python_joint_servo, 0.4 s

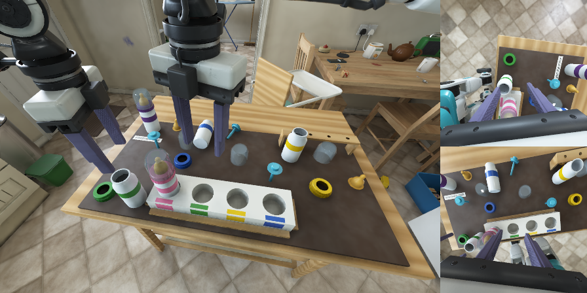R joints 118 7 -93 87 -63 91 -73, 396 33 1069, 1 1 -100, -46 -89 -1, 61. L joints 118 54 -102 112 109 -94 -27, 408 240 1025, 1 0 -100, 99 10 1, 74. Torso joints 339. Base. Head 0 46. Camera 151 0 1309, 70 0 -72, 0 -100 0
right.servo_j([2.061, 0.127, -1.623, 1.526, -1.092, 1.596, -1.270])
right.gripper.move(0.061)
left.servo_j([2.064, 0.941, -1.776, 1.953, 1.900, -1.642, -0.477])
left.gripper.move(0.074)
torso.move(0.339)
base.move(0.000, 0.000, 0.000)
head.move(0.002, 0.798)

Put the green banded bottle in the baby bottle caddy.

right.servo_j([2.033, 0.457, -1.688, 1.793, -1.153, 1.572, -1.386])
right.gripper.move(0.056)
left.servo_j([2.085, 0.962, -1.790, 2.071, 1.923, -1.615, -0.133])
torso.move(0.338)
